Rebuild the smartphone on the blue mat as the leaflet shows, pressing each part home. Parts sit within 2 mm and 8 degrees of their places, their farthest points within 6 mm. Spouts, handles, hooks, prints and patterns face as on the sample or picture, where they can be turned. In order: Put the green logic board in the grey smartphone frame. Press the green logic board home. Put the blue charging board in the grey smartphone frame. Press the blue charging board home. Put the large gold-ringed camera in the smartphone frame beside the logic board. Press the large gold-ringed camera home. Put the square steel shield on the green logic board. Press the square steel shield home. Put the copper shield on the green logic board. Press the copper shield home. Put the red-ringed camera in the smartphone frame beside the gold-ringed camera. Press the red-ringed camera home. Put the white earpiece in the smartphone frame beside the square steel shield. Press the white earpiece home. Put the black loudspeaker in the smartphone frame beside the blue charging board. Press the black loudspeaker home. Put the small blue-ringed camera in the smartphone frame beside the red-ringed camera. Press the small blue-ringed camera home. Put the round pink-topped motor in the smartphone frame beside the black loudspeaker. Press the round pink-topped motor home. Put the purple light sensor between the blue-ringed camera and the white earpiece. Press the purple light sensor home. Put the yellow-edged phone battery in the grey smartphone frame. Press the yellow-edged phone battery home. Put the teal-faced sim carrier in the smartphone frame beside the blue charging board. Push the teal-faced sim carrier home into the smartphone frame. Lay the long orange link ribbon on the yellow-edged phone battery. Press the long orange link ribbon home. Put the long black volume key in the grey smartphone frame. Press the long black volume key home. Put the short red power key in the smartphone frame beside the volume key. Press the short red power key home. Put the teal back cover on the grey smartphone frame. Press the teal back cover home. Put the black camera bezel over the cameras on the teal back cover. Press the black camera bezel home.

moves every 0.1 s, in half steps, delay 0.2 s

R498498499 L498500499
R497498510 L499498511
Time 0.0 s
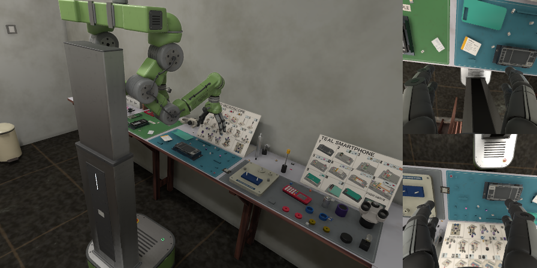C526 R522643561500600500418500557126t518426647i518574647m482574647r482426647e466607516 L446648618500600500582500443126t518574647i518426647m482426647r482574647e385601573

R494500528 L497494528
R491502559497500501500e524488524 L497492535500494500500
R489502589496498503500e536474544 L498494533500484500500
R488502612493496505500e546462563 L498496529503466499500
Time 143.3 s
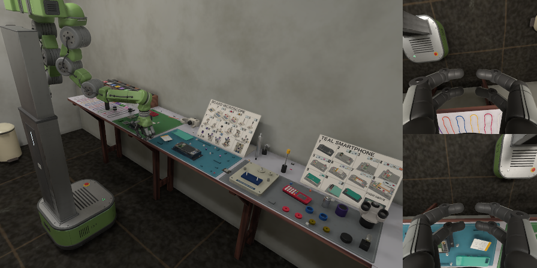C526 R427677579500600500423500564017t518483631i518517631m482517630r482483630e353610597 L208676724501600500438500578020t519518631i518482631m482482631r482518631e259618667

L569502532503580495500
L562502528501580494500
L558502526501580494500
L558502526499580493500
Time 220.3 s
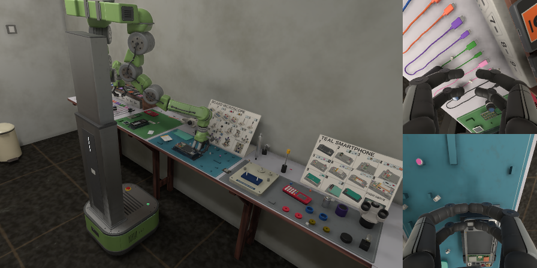C526 R511694578500600500436500423000t518492630i518505630m482515631r482486630e438611591 L339676759500600500597500524018t519517631i518483630m482483630r482517631e346612683

Rt500491501i500512501m500501500r500497501
R498496499m500502500
R498492499t500496500m500502500r500497501
Ri500502500
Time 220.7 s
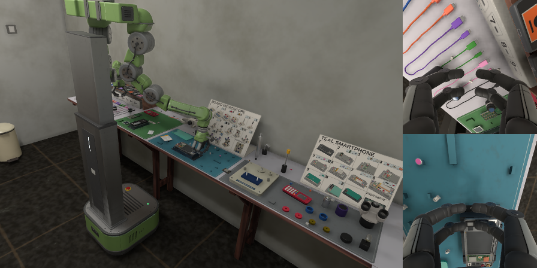C526 R511694578499600500436500423012t518485631i518513631m482515631r482485630e438611591 L339677759500600500597500524018t519517631i518483630m482483630r482517631e346612683

R499496497
hold
hold
R497500501499500497500t500504500i500497500m500497500r500503500
R494500503497502496500t500506500i500495500m500495500r500505500
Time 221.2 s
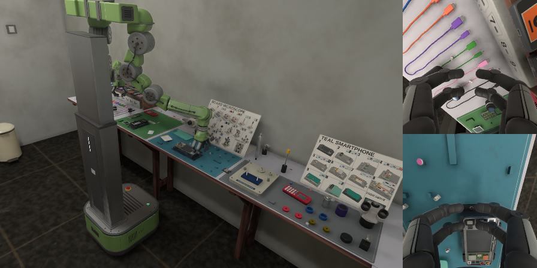C526 R511693578499600500436499423018t518483630i518516631m482517631r482483631e438611591 L339676759500600500597500524018t519517631i518483630m482483630r482517631e346612683

R494500503499502497500i500495500m500495500r500505500
R496500500t500504500i500495500m500495500r500505500
Ri500495500m500495500r500505500
Rt500503500i500495500m500495500r500505500
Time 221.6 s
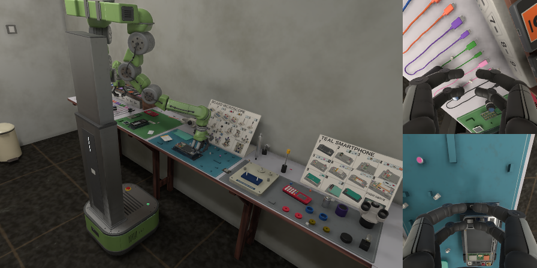C526 R510693579501600499436500423008t518488630i518512631m482513631r482487631e436611592 L339676759500600500597500524018t519517631i518483630m482483630r482517631e346612683

R501504498t500503500i500495500m500495500r500505500
R499508497t500504500i500495500m500495500r500506500
R496516498t500504500
R494528499t500499500i500499499m500499500r500501500
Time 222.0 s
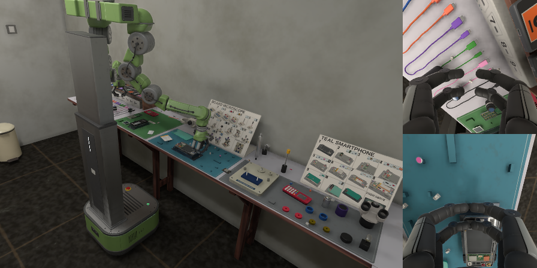C526 R510694579501600499436500423000t518492631i518507631m482507631r482492631e436612592 L339676759500600500597500524018t519517631i518483630m482483630r482517631e346612683

R494528499t500502498i500495497m500496498r500504498
Rt500502498
Rt500504498i500494496m500494499r500506499
Rt500502499i500496498m500496501r500504501
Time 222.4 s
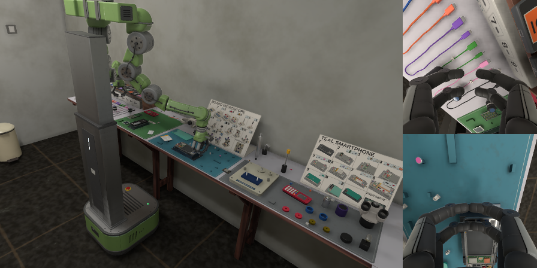C526 R510695579502600499436501423000t518492630i518505631m482506628r482494628e437612592 L338677759500600500597500524018t519517631i518483630m482483630r482517631e346612683

R494518499r500503501 L504492497t500498500i500502500m500503500r500497500
R494494499t500499500i500500499m500500502r500500502 L506474497t500498499i500502499m500503499r500497499
R495466497t500494500i500507499m500506502r500494502 L514456496t500495497i500506497m500506497r500494497
R504442488t500491500i500511500m500510501r500490501 L531452494t500500499i500501500m500501500r500499500
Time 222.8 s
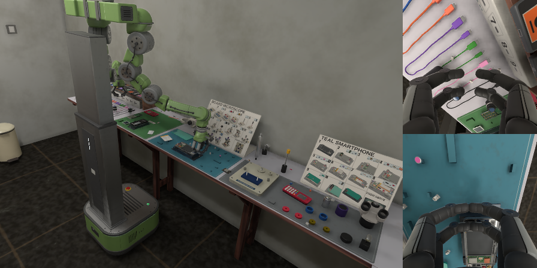C526 R510695579501600500436501423000t518492630i518505631m482506628r482494629e437612592 L338676759500600500597500524016t519516631i518483630m482484630r482516631e346612682

R510430481500500500500i500511500m500510500 L549462490t500498499i500503499m500504499r500496499
R511438474502500501500 L576478484498500499500t500501502i500499502m500498502r500502502
R513448475503500504500 L603486480496500498500t500499501i500502500m500502500r500498500
R511464479 L622486474495502497500t500501501i500499501m500498501r500502501
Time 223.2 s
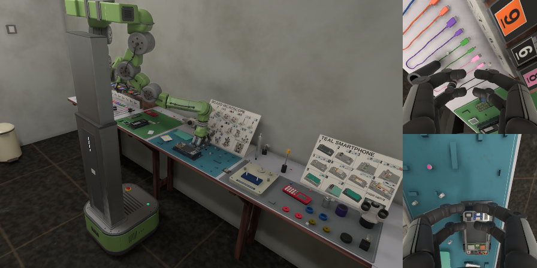C526 R511684576501600499436500423015t518484630i518515630m482515630r482485630e436609592 L346667758500600500597500524011t519514629i518486629m482488629r482512629e347611681

R511476483r500499500 L629482474
R506488489500500500500 L632482473496502498500i500499501
L633486476495500497500
L634498478495500497500
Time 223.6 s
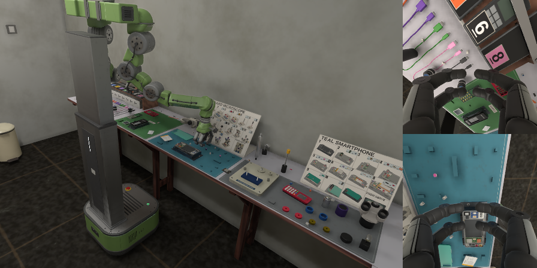C526 R514677572500600500436500423018t518483630i518517630m482517630r482483630e439607590 L372665753500600498597500523012t519514630i518486630m482487630r482513630e353610680

L632510482495502497500
L628528484495502497500
L625546487495502497500
L612568489
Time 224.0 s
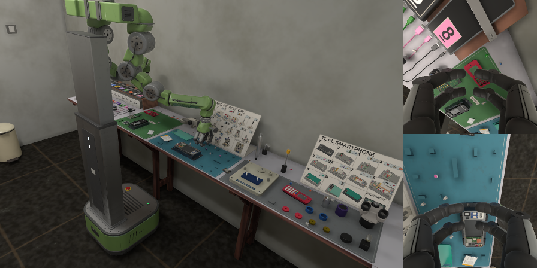C526 R514676572500600500436500423018t518483630i518517630m482517630r482483631e439606590 L399665749500600494598501522013t519514630i518486631m482486630r482514630e361609684

L598582491497500496500
L572588493497500496500
L548586496
L523574499500500496500
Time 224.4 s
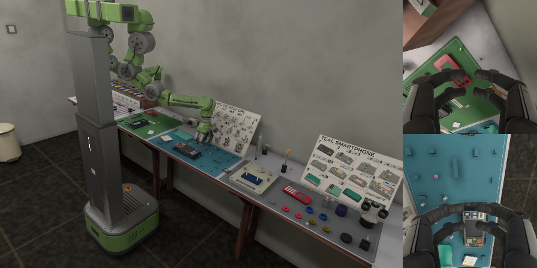C526 R514677572500600500436500423018t518483630i518517630m482517630r482483631e439606590 L422679747500600490598502521013t519514630i518486631m482486630r482514630e373610691

L507556499
L499534502
L497518501
L497508501
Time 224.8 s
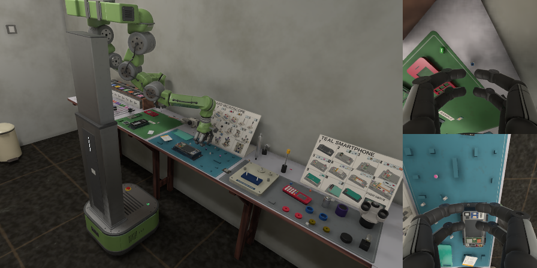C526 R514677572500600500436500423018t518483630i518517630m482517630r482483631e439606590 L427693746502599490598501521013t519514630i518486631m482486630r482514630e378609695

hold
L497502501
hold
hold
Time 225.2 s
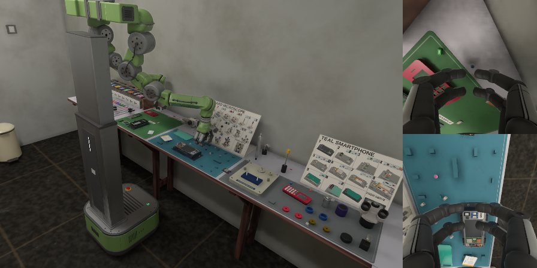C526 R514677572500600500436500423018t518483630i518517630m482517630r482483631e439606590 L427695747502599490598500521013t519514630i518486631m482486630r482514630e379610695

L498498499
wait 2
L503506499500486500500
L506512501500474500500
L509520500500472500500
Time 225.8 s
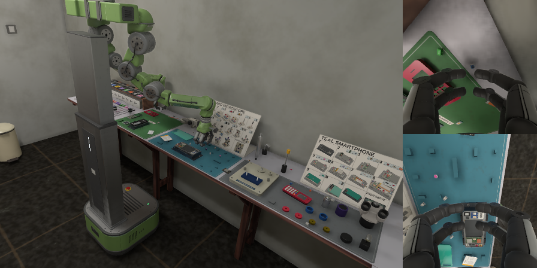C526 R514677572500600500436500423018t518483630i518517630m482517630r482483631e439606590 L427695747502599490598500522013t519514630i518486631m482486630r482514630e379610695

L507522499500476500500
L503520499500486500500
L501514498
hold
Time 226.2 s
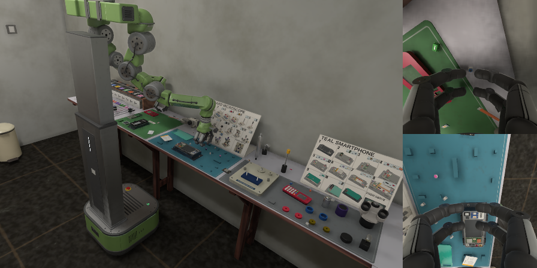C526 R514677572500600500436500423018t518483630i518517630m482517630r482483631e439606590 L429700747504599491592500539013t519514630i518486631m482486630r482514630e380609697

hold
hold
hold
Lt500497500i500503500m500502500r500498500
L497500501t500495500i500505500m500504500r500495500
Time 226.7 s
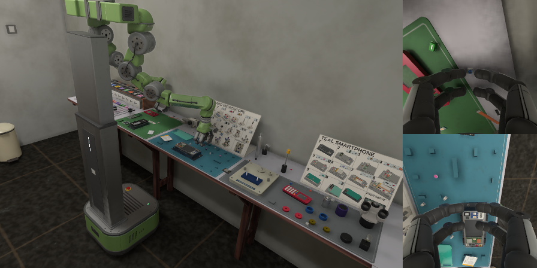C526 R514677572500600500436500423018t518483630i518517630m482517630r482483631e439606590 L429701747504599491592500540013t519514630i518486631m482486630r482514630e381609697

Li500505500m500505500
Lt500496500i500505500m500505500r500495500
Lt500497500i500505500m500505500r500495500
Lt500501500i500500499m500505500r500495500
Lt500500499i500502498m500500499r500500499
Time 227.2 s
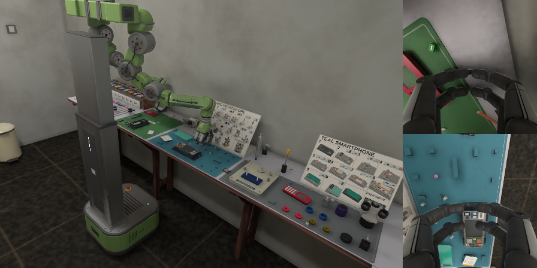C526 R514677572500600500436500423018t518483630i518517630m482517630r482483631e439606590 L429701747504599491592500540004t519510630i518490631m482491630r482509630e381609698

Lt500498498i500505497m500503498r500497498
Lt500495497i500508496m500506496r500495496
Lt500494497i500509496m500507496r500493496
hold
hold
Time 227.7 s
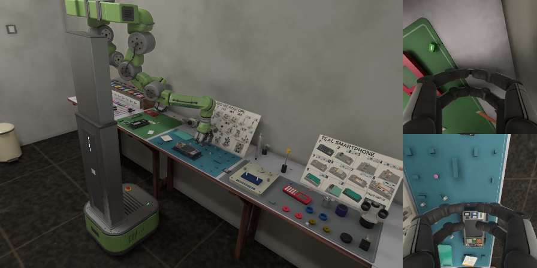C526 R514677572500600500436500423018t518483630i518517630m482517630r482483631e439606590 L429701747504599491592500540003t519510631i518491631m482494629r482506629e381609698

L498496499
L499492497t500495497i500508496m500505497r500495497
L501486494i500507496m500504498r500495498
L501482489r500496498
L504478480
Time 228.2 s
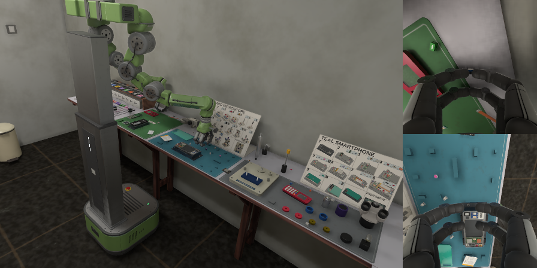C526 R514677572500600500436500423018t518483630i518517630m482517630r482483631e439606590 L429700747504599491592500540003t519510631i518491631m482494629r482506629e381609697

L508472468500504500500
L516466449500518500500t500496497
L524462429500532500500m500503498
L535460405500552500500
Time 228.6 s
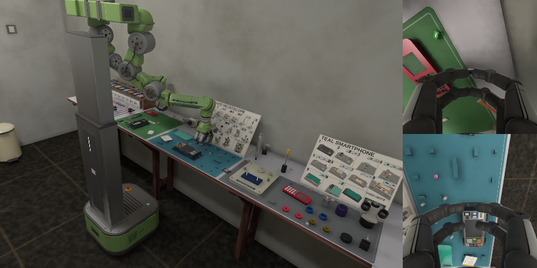C526 R514677572500600500436500423018t518483630i518517630m482517630r482483631e439606590 L430695742504600491593500538003t519510631i518491631m482494629r482506630e379611693

L539458389500568500500
L541460384500576500500i500506497
L540464386497574501500
L537470395497562501500
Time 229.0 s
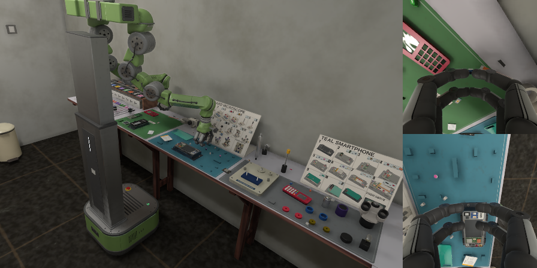C526 R514677572500600500436500423018t518483630i518517630m482517630r482483631e439606590 L438687722500600491600500499003t519510631i518491631m482494629r482506630e378614682

L531476408497546501500
L522482428498528499500
L516486448498514499500
L508492472
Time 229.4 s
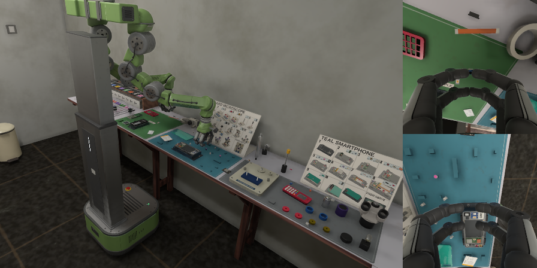C526 R514677572500600500436500423018t518483630i518517630m482517630r482483631e439606590 L446681702496600492592501460003t519510631i518491631m482494629r482506630e379613674

L501496489
hold
hold
hold
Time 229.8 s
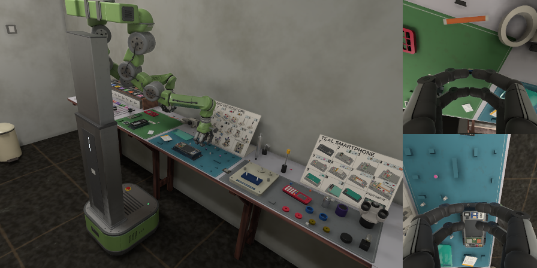C526 R514677572500600500436500423018t518483630i518517630m482517630r482483631e439606590 L447680696496600491590500457003t519510631i518491631m482494629r482506630e379613671

hold
B499498500
B494492500
B488483500
B481473500
B475464499
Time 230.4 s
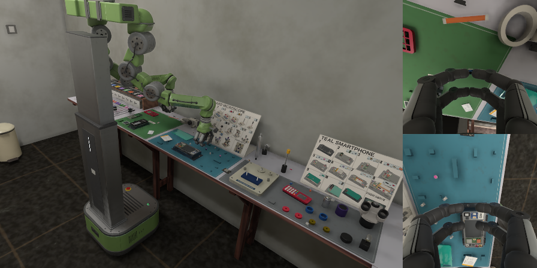C526 R514676572500600500436500423018t518483630i518517630m482517630r482483631e440606589 L448680696496599491590500457003t519510631i518491631m482494629r482506630e380613670

R501504489 B469457499
B465451499
B462447499
B460444499
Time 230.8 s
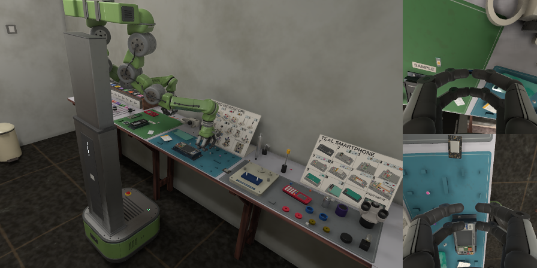C526 R518676555500600500436500423018t518483630i518517630m482517630r482483631e444606573 L452680680496599491590500457003t519510631i518491631m482494629r482506630e383613654

B460443499
B460443500
B461444500
B463448499
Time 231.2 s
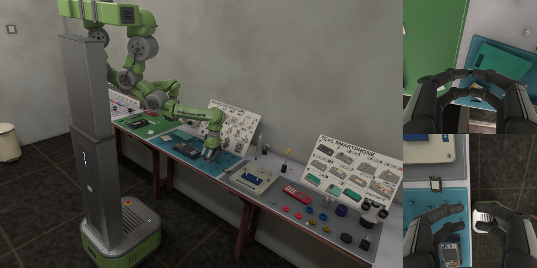C526 R525677527500600500435500424018t518483630i518517630m482517630r482483631e450606546 L459680652496600491590500457003t519510631i518491631m482494629r482506630e391613627

B467453499
B471460499
B477467500
B483475500
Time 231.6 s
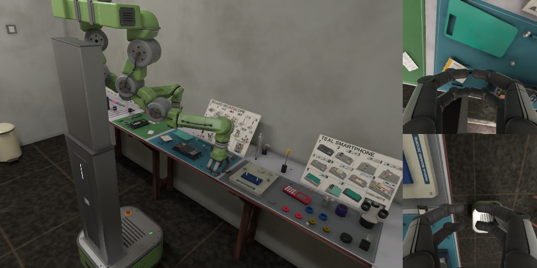C526 R532677501500600501435500424018t518483630i518517630m482517630r482483631e457606520 L466680626496600491590500457003t519510631i518491631m482494629r482506630e397613602

B489485500
hold
hold
hold
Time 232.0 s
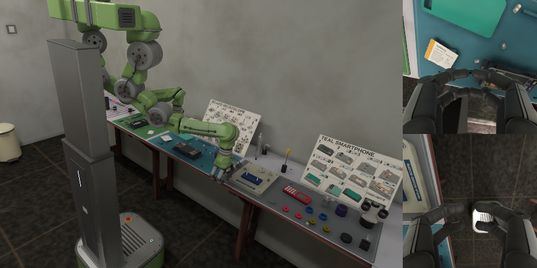C526 R535677488500600501435500424018t518483630i518517630m482517630r482483631e460606507 L469680613496600491590500457003t519510631i518491631m482494629r482506630e400613589

hold
hold
hold
hold
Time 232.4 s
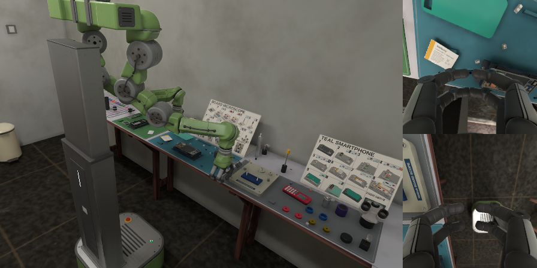C526 R534676489500600500435500424018t518483630i518517630m482517630r482483631e460606507 L468680614496599491590500457003t519510631i518491631m482494629r482506630e400613588

hold
hold
hold
L498500499
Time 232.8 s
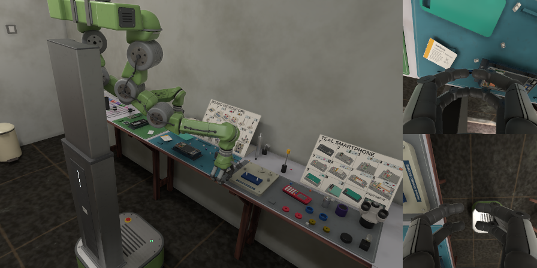C526 R535677488500600501435500424018t518483630i518517630m482517630r482483631e460606507 L469680613496600491590500457003t519510631i518491631m482494629r482506630e401613588

L504502480500502500500
L511508458500506500500
L518522440500524500500
L521534430500540500500
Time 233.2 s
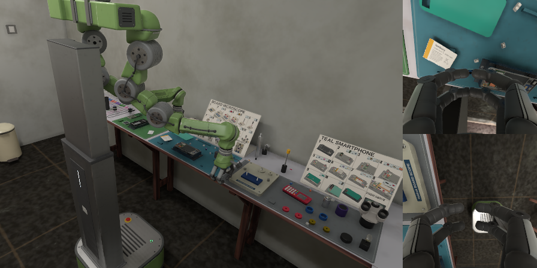C526 R534677489500600500435500424018t518483630i518517630m482517630r482483631e460606507 L469680612496599491590500456003t519510631i518491631m482494629r482506630e401613588

L518540441500536500500
L511538463498522499500
L501528485
L497516496499502497500
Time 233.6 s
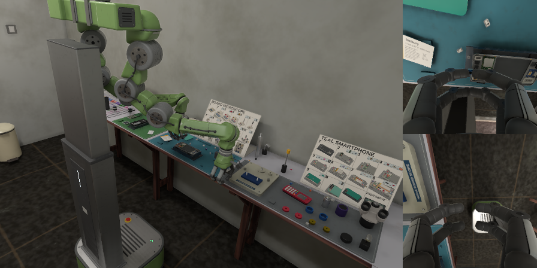C526 R535677488500600500435500424018t518483630i518517630m482517630r482483631e460606507 L474687599493599492579501439003t519510631i518491631m482494629r482506630e404614584

L496508500
L496504500
L498502499
hold
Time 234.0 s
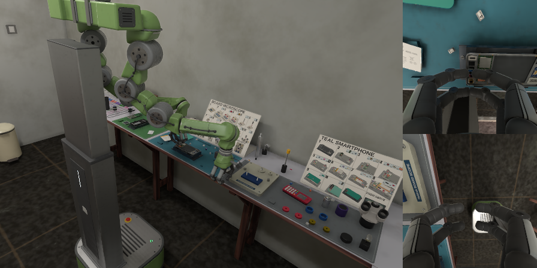C526 R535677488500600500435500424018t518483630i518517630m482517630r482483631e460606507 L474691597493599492576500435003t519510631i518491631m482494629r482506630e405614584

hold
hold
hold
hold
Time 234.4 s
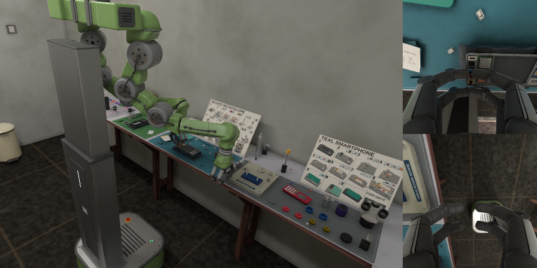C526 R535677488500600500435500424018t518483630i518517630m482517630r482483631e460606507 L474692597494599492576500436003t519510631i518491631m482494629r482506630e405614584

hold
L496498500
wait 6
L499500497
L502504496502502501500
L501510498
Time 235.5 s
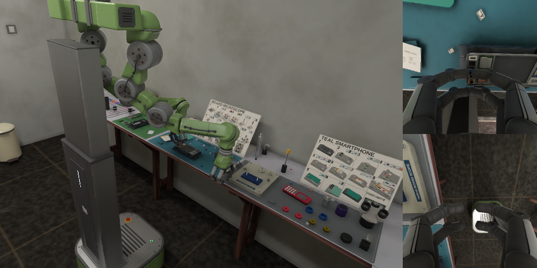C526 R535677488500600500435500424018t518483630i518517630m482517630r482483631e460606507 L474691597494599492576500436003t519510631i518491631m482494629r482506630e404615584

L498512499500500500500
hold
L496502500
L497502501
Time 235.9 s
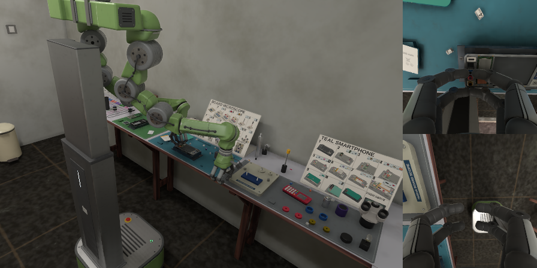C526 R535677488500600500435500424018t518483630i518517630m482517630r482483631e460606507 L474693597493599493576501435003t519510631i518491631m482494629r482506630e405614584

hold
hold
hold
hold
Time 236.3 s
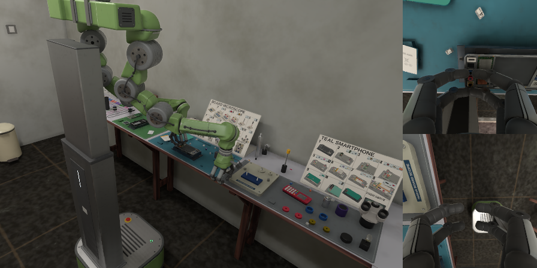C526 R534677488500600500435500424018t518483630i518517630m482517630r482483631e460606507 L474694597493600493576500435003t519510631i518491631m482494629r482506630e405614584

Lt500498499i500503498m500502499r500498499
Lt500501500i500501500m500501500r500499500
Li500499500m500499500r500501500
Lt500502500i500498500m500498500r500502500
L498494499t500503500i500497500m500497499r500503499
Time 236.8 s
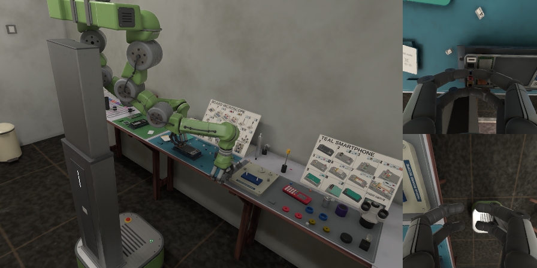C526 R535677488500600500435500424018t518483630i518517630m482517630r482483631e460606507 L474694597493600493576500435004t519511631i518491630m482493630r482506630e405615584

L498490499t500503500i500496501m500497500r500503500
L498490499i500495501m500495500r500505500
Lr500505501
Li500498500m500496501
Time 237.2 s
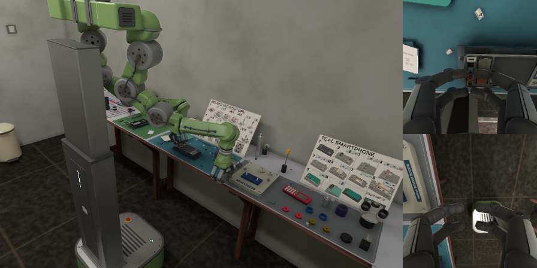C526 R535677488500600500435500424018t518483630i518517630m482517630r482483631e460606507 L475693597493599493576500435009t519514631i518488631m482490629r482509630e405614584

hold
Lt500496500i500504500m500502501r500498501
L496500498505500496500t500494500i500505500m500504501r500496501
L496500495506500494500i500505500m500505500r500495500
L496498495505500496500t500496500i500506500m500505500r500495500
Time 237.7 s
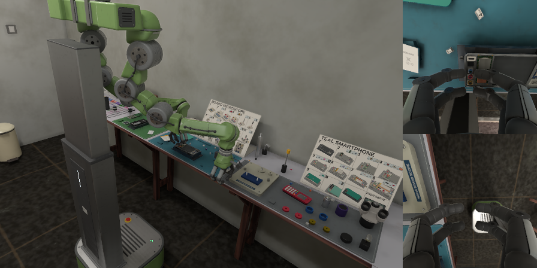C526 R535677488500600500435500424018t518483630i518517630m482517630r482483631e460606507 L475692597493599493576500435012t519514631i518486631m482486630r482513630e405614584

L496498498t500496500i500506500m500505500r500494500
L497502501m500505500r500495500
L497508501t500501500i500502499m500501499r500499499
L496516500t500498498i500505497m500504497r500496497
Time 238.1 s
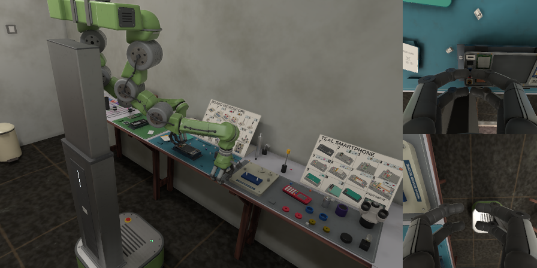C526 R534677488500600500435500424018t518483630i518517630m482517630r482483631e460606507 L474692596496600496576500435000t519507631i518493631m482492631r482508631e403615582

L494526499497500501500t500495497i500509495m500509495r500492495
L492524498t500492496i500512493m500513492r500487492
Li500513494
L492520498498500504500
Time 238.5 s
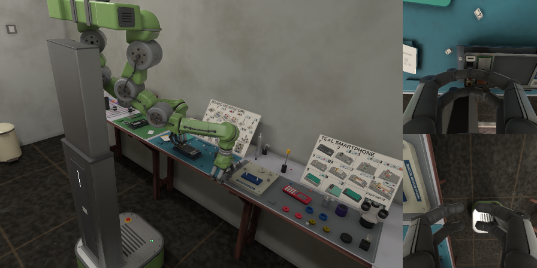C526 R534677488500600500435500424018t518483630i518517630m482517630r482483631e460606507 L475694596497600496576500435000t519506628i518494629m482494630r482506630e403616583

Li500513495
R501496503t500502500i500498500m500498500r500502500 L491514500
R501482512t500502499i500497499m500497499r500503499 L490492502t500498500i500507498m500507495r500493495
R503472529500502500500t500502500i500498500m500499500r500502500 L482470509498500504500t500506502i500497501m500497499r500503499
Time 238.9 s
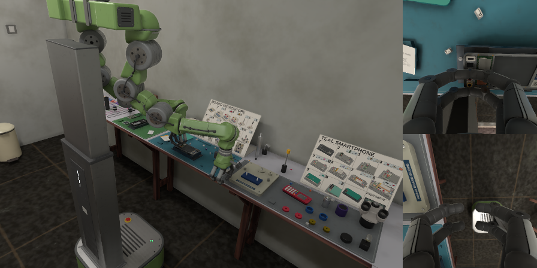C526 R534677488500600500435500424018t518483630i518517630m482517630r482483631e460606507 L474694596497600496577499436000t519505627i518494627m482494630r482506630e403616583

R505474559500512500500t500502499i500497499m500498499r500503499 L459460539499496502500t500510502i500489502m500490500r500510500
R505486589502526501500t500504498i500494497m500494497r500506497 L429462569500492500500t500510502i500488502m500489501r500511501
R508498613502542501500t500500501i500500501m500500501r500500501 L409472585500488500500t500507501
R509508627504556502500r500498501 L407476589500484500500t500503500
